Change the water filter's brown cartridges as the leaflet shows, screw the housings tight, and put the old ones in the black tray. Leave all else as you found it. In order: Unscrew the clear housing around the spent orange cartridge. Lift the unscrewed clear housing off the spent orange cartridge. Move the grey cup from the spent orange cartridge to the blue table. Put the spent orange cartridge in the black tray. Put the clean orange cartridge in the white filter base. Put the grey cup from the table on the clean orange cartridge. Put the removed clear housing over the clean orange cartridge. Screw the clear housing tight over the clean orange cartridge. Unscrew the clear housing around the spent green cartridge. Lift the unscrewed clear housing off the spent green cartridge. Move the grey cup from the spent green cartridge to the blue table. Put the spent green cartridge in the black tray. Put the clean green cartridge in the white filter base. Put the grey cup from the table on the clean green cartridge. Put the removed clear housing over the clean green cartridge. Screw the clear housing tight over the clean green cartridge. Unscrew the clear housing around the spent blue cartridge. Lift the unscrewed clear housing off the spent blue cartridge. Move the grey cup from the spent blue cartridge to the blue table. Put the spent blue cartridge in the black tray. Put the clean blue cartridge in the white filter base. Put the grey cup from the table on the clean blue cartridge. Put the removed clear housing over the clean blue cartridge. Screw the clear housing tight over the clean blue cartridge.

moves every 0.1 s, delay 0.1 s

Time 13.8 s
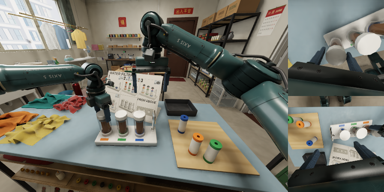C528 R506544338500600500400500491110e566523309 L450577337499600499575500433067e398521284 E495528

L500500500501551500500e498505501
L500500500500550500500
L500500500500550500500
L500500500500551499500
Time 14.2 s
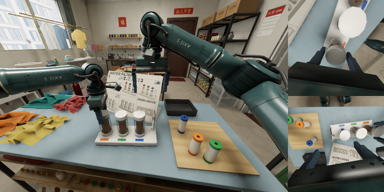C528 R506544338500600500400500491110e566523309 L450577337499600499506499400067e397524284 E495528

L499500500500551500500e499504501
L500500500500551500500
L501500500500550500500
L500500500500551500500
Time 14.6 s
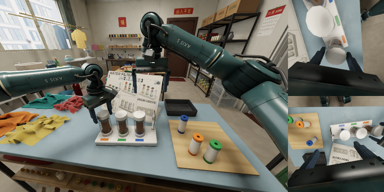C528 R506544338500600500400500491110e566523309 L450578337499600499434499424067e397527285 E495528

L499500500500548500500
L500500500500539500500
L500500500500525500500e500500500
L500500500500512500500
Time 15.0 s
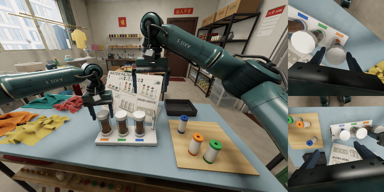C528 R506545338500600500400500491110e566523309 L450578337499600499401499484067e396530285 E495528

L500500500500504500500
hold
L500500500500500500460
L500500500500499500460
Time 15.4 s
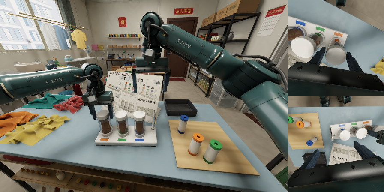C528 R506545338500600500400500491110e566523309 L450578337499600499400499496067e396529285 E495528

L500500500500499500460
L500500500500500500460
L500500500500500500490
L500500500500500500490
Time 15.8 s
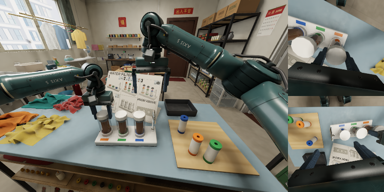C528 R506545338500600500400500491110e566523309 L450578337499600499400499495055e396529285 E495528

L500500500500500500490
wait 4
L500500500500488500500
L500500500500474500500
L500500500500462500500
L500500500500454500500e501492498
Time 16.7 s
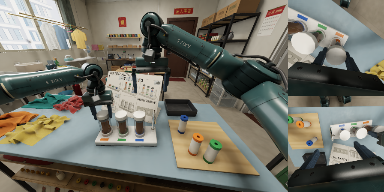C528 R506545338500600500400500491110e566523309 L450578337499600499403499476055e396529285 E495528

L500500500500449500500
L500500500499448500500
L500500501499449500500
L500500501499449500500
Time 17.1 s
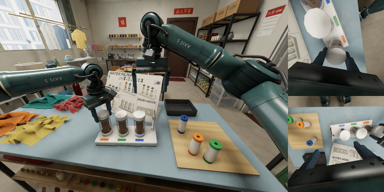C528 R506544338500600500400500491110e566523309 L450577338499600500445499417055e397526285 E495528

L500500501499447500500e503492499
L500500501499448500500
L500500501499449500500
L500500501499448500500
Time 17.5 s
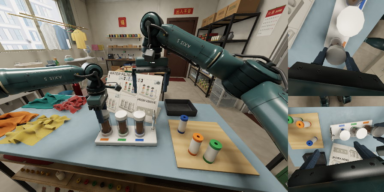C528 R506544338500600500400500491110e566523309 L450577338499600500520500402055e397524284 E495528

L500501501499448500500e504491499
L500501501499448500500
L500501502499449500500
L500501502499448500500
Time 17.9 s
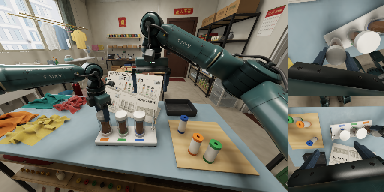C528 R506544338500600500400500491110e566523309 L450577338499600500583501445055e398520283 E495528

L500501502499448499500
L499501501499447499500e504490498
L499501501499448499500
L499501501499449500500
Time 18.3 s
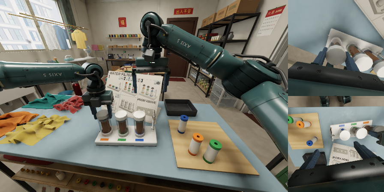C528 R506544338500600500400500491110e566523309 L450577338499600500598501521055e400517283 E495528

L499501501499448500500
L499501501499448500500
L499501501499448500500
L499501501500451500500e506489497
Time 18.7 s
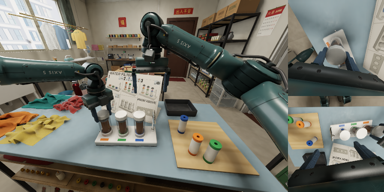C528 R506545338500600500400500491110e566523309 L450577338499600500554501584055e401513282 E495528

L499501501500461500500
L499501500499475500500
L499501500500487500500
hold
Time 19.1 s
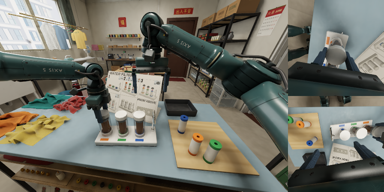C528 R506545338500600500400500491110e566523309 L450577338499600500499500600055e403509281 E495528

hold
L499501500500500500514
L499501500500500500512
hold
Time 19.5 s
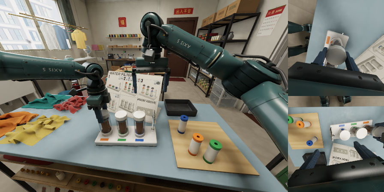C528 R506545338500600500400500491110e566523309 L450577338499600500495500600056e404509281 E495528

hold
L500500500500503500500
L500500500500515499500
L500500500500529499500
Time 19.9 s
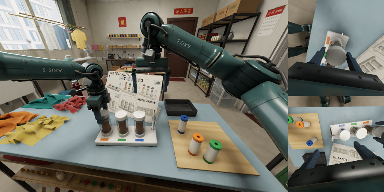C528 R506545338500600500400500491110e566523309 L450577338499600500497500600067e403509281 E495528

L500500500500541500500
L501500500500548500500
L500500501500550500500
L500500500500551500500e497507502
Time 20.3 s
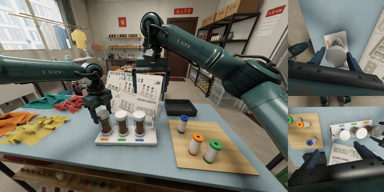C528 R506545338500600500400500491110e566523309 L450577337499600499552501585067e401513282 E495528

L500500500501551500500
L501500500501552499500
L500500500500551500500
L500500500500551500500
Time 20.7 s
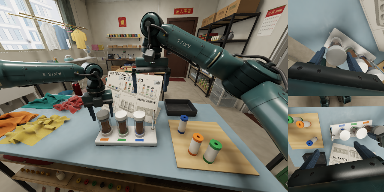C528 R506545338500600500400500491110e566523309 L450577338499600500597501524067e399517282 E495528

L500500500500551500500e498506501
L500500500500550500500
L500499500500551500500
L500500500500551499500
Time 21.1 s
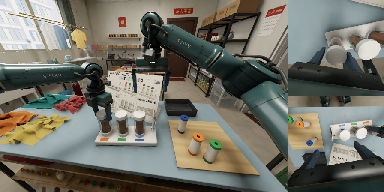C528 R506544338500600500400500491110e566523309 L450577337499600499586501449067e398520283 E495528

L500501500500551499500
L500500500500552500500e499504501
L500500500500551500500
L500500500500551500500
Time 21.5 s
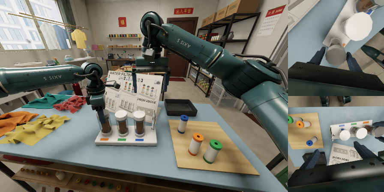C528 R506544338500600500400500491110e566523309 L450577337499600499526499403067e397523284 E495528

L500500501500551500500
L500500500500551500500
L500500500500550499500e499504501
L500500500500551499500
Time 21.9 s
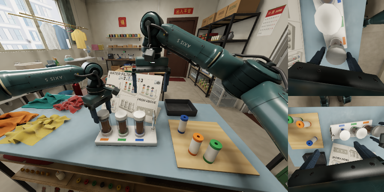C528 R506544338500600500400500491110e566523309 L450577338499600499450499413067e397527285 E495528

L500500500501551500500
L500500500501549500500
L500500500500537500500
L500500500500525500500
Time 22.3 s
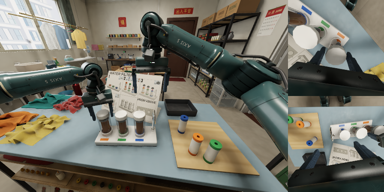C528 R506544338500600500400500491110e566523309 L450577337500600500404500472067e396529285 E495528

L500500500500513500500
hold
hold
L500500500500500500460
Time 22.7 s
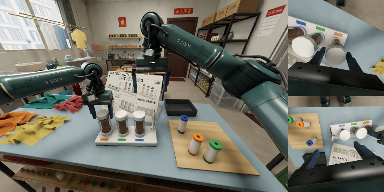C528 R506544338500600500400500491110e566523309 L450577337500600499400500496067e396530285 E495528

L500500500500500500460
L500500500500500500460
L500500500500500500460
L500500500500500501490
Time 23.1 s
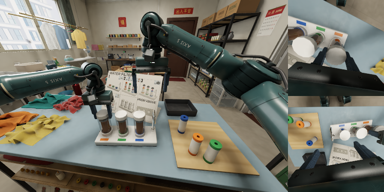C528 R506544338500600500400500491110e566523309 L450577337500600499400500496055e396530285 E495528

L500500500500499501490
L499500500500499500490
hold
hold
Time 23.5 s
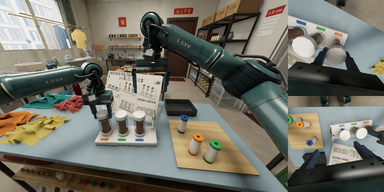C528 R506544338500600500400500491110e566523309 L450577337500600499400500495055e396530286 E495528

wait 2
L500500500500488500500e501495499
L500500500500475500500
L500500500500462500500
L500500500499453500500
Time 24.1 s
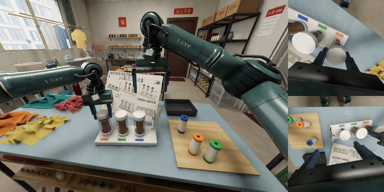C528 R506544338500600500400500491110e566523309 L450577338500600499403500477055e396529285 E495528

L500500500499450500500
L500500500499449500500e502492499
L500500500499448500500
L500500500499448500500
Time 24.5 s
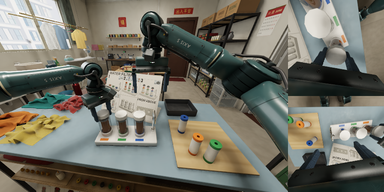C528 R506544338500600500400500491110e566523309 L450577338500600500444500417055e397526285 E495528

L500500500499448500500
L500500501499449500500e503493499
L500500501499448500500
L500501501499448500500
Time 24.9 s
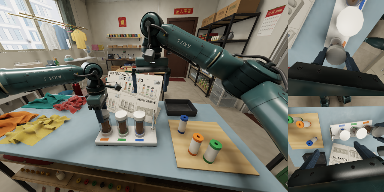C528 R506544338500600500400500491110e566523309 L450577338499600500519500402055e397524284 E495528

L500501501499449500500
L500501501499448499500e503492499
L500501501499448499500
L500501501499449499500
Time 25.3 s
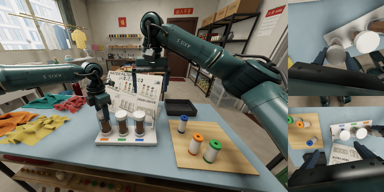C528 R506544338500600500400500491110e566523309 L450577338499600500584501445055e398520283 E495528

L500501501499448499500
L500501501499448499500e504490498
L500501501499448499500
L500501501499449499500
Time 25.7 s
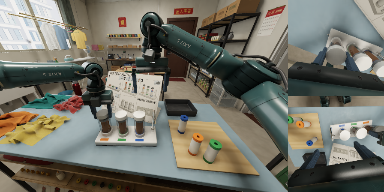C528 R506545338500600500400500491110e566523309 L450577338499600500598501521055e400517283 E495528

L499501501500448499500
L499501501500448500500
L499501501500448500500e506490497
L499501501500450500500
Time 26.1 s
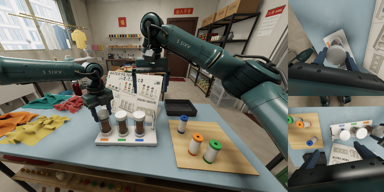C528 R506545338500600500400500491110e566523309 L450577338499600499554501584055e401513282 E495528

L499501500500461500500
L499501500500475500500
L499501500500487500500
hold
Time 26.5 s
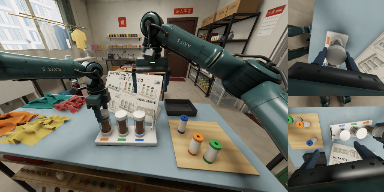C528 R506544338500600500400500491110e566523309 L450576338499600499499501600055e403509281 E495528

hold
L499501500500500500514
L499501500500500500512
hold
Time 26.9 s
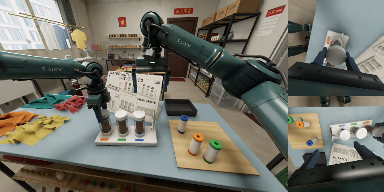C528 R506544338500600500400500491110e566523309 L450576338499600499495501600061e403509280 E495528

hold
L500500500500503500500
L500500500500516500500
L500500500500530500500
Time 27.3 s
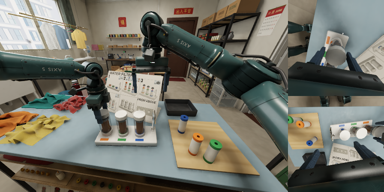C528 R506544338500600500400500491110e566523309 L450576338499600499496501600067e403509280 E495528

L500500500500541499500
L500500500500548499500e496508503
L500500501500550500500
L500500500500550500500
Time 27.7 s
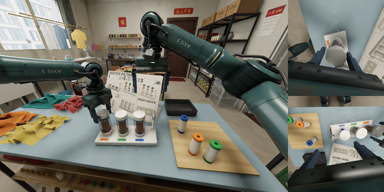C528 R506544338500600500400500491110e566523309 L450576338500600499553501585067e401513281 E495528

L500500500501551500500
L500500500501551500500
L500500500500551500500
L500500500500550500500e498506502
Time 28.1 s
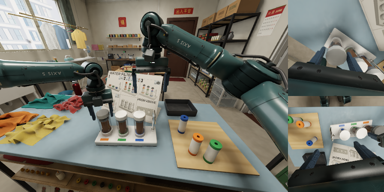C528 R506544338500600500400500491110e566523309 L450576338499600500597501524067e399517282 E495528

L500500500500551499500
L501500500500551499500
L500500500500551500500
L500500500500551500500e499505501
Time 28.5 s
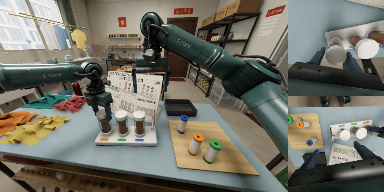C528 R506545338500600500400500491110e566523309 L450577338500600499586500449067e398521283 E495528

L500500500500551500500
L500500500500551500500
L500500500500550500500
L500500500501551500500
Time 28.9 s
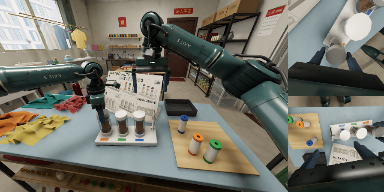C528 R506544338500600500400500491110e566523309 L450576337499600499525499403067e398523284 E495528

L500500500500552499500e499504501
L500500500500551499500
L500500500500550500500
L500501500500551500500
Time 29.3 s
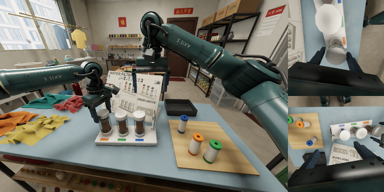C528 R506544338500600500400500491110e566523309 L450576337500600499451499413067e397526285 E495528

L500500500500552500500
L500500500501549500500
L500500500500538500500e500500500
L500500500500525500500
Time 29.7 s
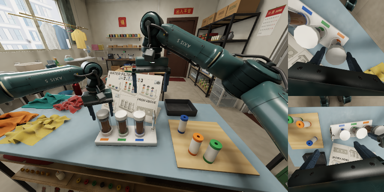C528 R506544338500600500400500491110e566523309 L450576337500600499404499472067e396529285 E495528

L500500500500512500500
hold
hold
L500500500500500500460
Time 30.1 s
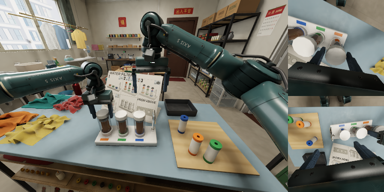C528 R506544338500600500400500491110e566523309 L450577337500600499400499495067e396529285 E495528

L500500500500500500460
L500500500500500500460
L500500500500500500460
L499500500500500500490
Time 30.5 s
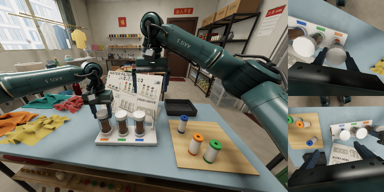C528 R506544338500600500400500491110e566523309 L450576337500600499400500495055e396529285 E495528

L499500500500500500490
L499500500500500500490
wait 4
L500500500500488500500
L500500500500474500500
L500500500500461500500
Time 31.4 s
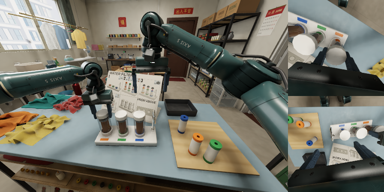C528 R506544338500600500400500491110e566523309 L450576337500600499401500483055e396529285 E495528

L500500500500453500500
L500500500500449500500
L500500500499448500500e502490498
L500500501499449500500
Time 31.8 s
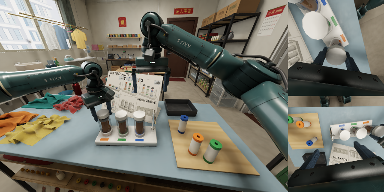C528 R506544338500600500400500491110e566523309 L450576337500600500436500423055e396528285 E495528

L500500501499448500500
L500500501499448500500
L500500501499448500500
L500500501499448500500
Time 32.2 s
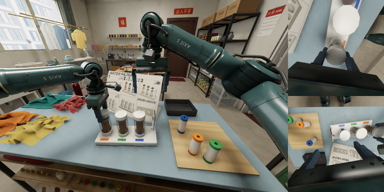C528 R506544338500600500400500491110e566523309 L450576338499600500510500401055e397524284 E495528

L500500501499448500500e504491499
L500500502499448500500
L500500502499449500500
L500500502499448500500
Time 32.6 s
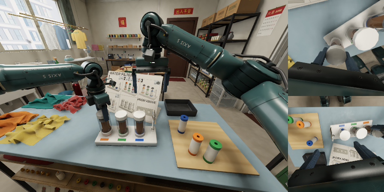C528 R506544338500600500400500491110e566523309 L450576338499600500578501438055e398521284 E495528

L500500502499449499500
L500500502499449499500e504491498
L499500502499448499500
L499500502499448499500
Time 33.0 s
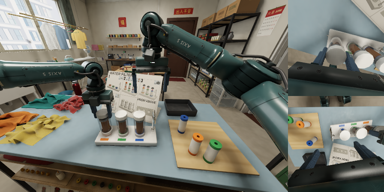C528 R506544338500600500400500491110e566523309 L450576338499600500599501511055e399518283 E495528

L499500502500448499500
L499500502500447500500
L499500501500448500500e505489497
L499500501500448500500
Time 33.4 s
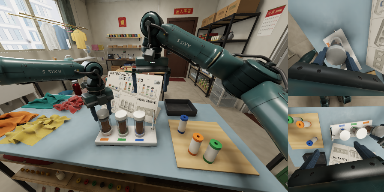C528 R506544338500600500400500491110e566523309 L450576338499600499562501578055e401514282 E495528

L499499501500450500500
L498498501500461500500
L499498500500475500500
L499498500500487501500
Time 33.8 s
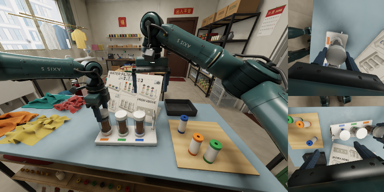C528 R506544338500600500400500491110e566523309 L450575338500600499502501600055e403510281 E495528

hold
hold
L500492500
L500482500
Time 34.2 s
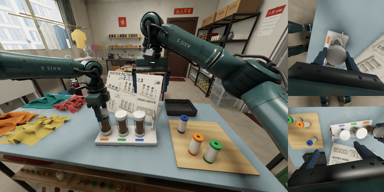C528 R506544338500600500400500491110e566523309 L450575338500600499495501600055e403510280 E495528

L500469501
R499500500500500500460 L500460501
R491503498501499500460e497495499 L500453501e508483492
R481506496503499500460e494490497 L498453501e510483492
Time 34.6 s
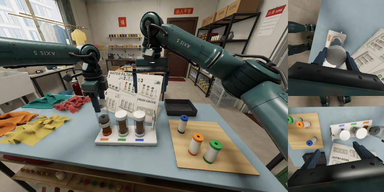C528 R505545338500600500400500490100e565523309 L450560338499600499495501600055e404506278 E495528

R470509495506499501467e488484495 L493458500
R461512494507498501500e482482494 L485468500
R455514492508497501500e475487496 L472477500
R454514492508497502500 L459485499
